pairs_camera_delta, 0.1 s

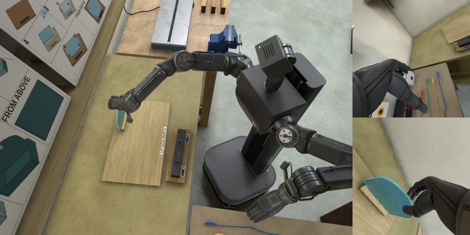R -285 -52 1355, 5 3 100, -100 -7 5, 23, tips 12 22 105, 20 58 105, 5 57 105, -8 34 55, -18 33 50. L 288 300 933, 1 52 85, 92 -34 20, 81, tips 13 10 103, 18 -89 104, 3 -90 105, -11 -90 102, -24 -88 86. Camera 1267, -1 -53 -85

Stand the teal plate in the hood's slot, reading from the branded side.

R: position x=+0 y=+7 z=+13 rotation rx=+0.0 ry=+0.0 rz=+0.0 grip=-10 thumb thumb_x=+0 thumb_y=+6 thumb_z=+0 index index_x=+0 index_y=-5 index_z=+0 middle middle_x=+0 middle_y=-5 middle_z=+0 ring ring_x=+0 ring_y=+0 ring_z=+0 little little_x=+0 little_y=+0 little_z=+0 | L: position x=+0 y=+0 z=+0 rotation rx=+0.0 ry=-0.1 rz=-0.1
